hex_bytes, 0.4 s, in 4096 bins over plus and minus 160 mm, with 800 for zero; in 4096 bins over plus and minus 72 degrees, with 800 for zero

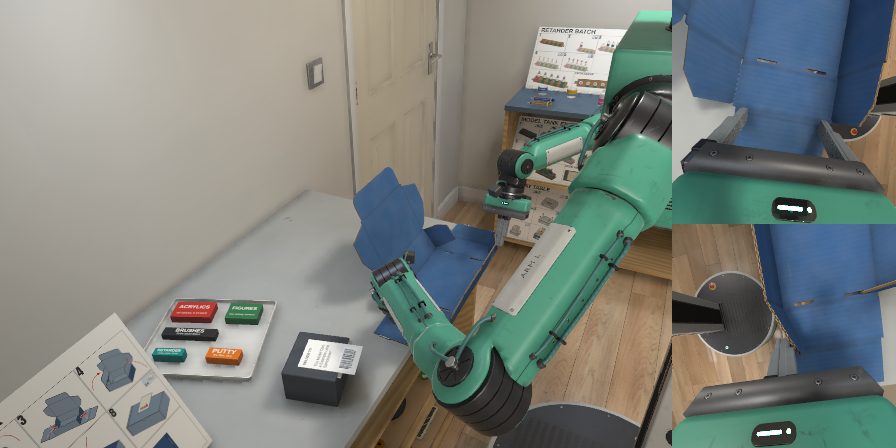R 380 786 1165, -19 94 -28, -84 -1 54, 0. L 116 812 898, 24 89 40, 85 0 -52, 104. Base. Camera 1649, -4 52 86, 100 7 0

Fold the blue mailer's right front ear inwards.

A229938198057E4801FFF8008008008008008000D9800800800
